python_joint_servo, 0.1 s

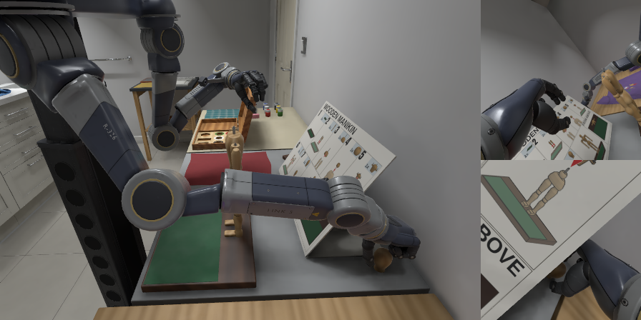R joints 15 48 -42 41 50 -39 -29, 696 -128 42, 14 7 -99, 86 49 15, 52, tips 15 13 124, 24 80 126, 7 80 125, -10 40 66, -22 39 60. L joints 54 -5 -15 127 86 -91 -59, 375 144 298, 49 -59 -64, -41 49 -77, 35, tips 14 -22 124, 23 -71 125, 6 -72 125, -10 -41 66, -21 -39 60. Torso joints 646. Base. Camera 485 -583 491, -19 87 -46, 98 20 -3
right.servo_j([0.264, 0.840, -0.731, 0.718, 0.878, -0.685, -0.507])
right.gripper.move(0.052)
right.move_thumb(0.015, 0.013, 0.124)
right.move_index(0.024, 0.080, 0.126)
right.move_middle(0.007, 0.080, 0.125)
right.move_ring(-0.010, 0.040, 0.066)
right.move_little(-0.022, 0.039, 0.060)
left.servo_j([0.941, -0.094, -0.265, 2.213, 1.500, -1.596, -1.022])
left.gripper.move(0.035)
left.move_thumb(0.014, -0.022, 0.124)
left.move_index(0.023, -0.071, 0.125)
left.move_middle(0.006, -0.072, 0.125)
left.move_ring(-0.010, -0.041, 0.066)
left.move_little(-0.021, -0.039, 0.060)
torso.move(0.646)
base.move(0.000, 0.000, 0.000)

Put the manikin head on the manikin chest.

right.servo_j([0.270, 0.845, -0.761, 0.708, 0.903, -0.668, -0.507])
right.move_ring(-0.010, 0.041, 0.066)
right.move_little(-0.021, 0.039, 0.060)
left.servo_j([0.941, -0.096, -0.265, 2.212, 1.500, -1.597, -1.026])
left.gripper.move(0.034)
left.move_thumb(0.015, -0.023, 0.124)
left.move_middle(0.006, -0.071, 0.125)
left.move_little(-0.022, -0.039, 0.059)
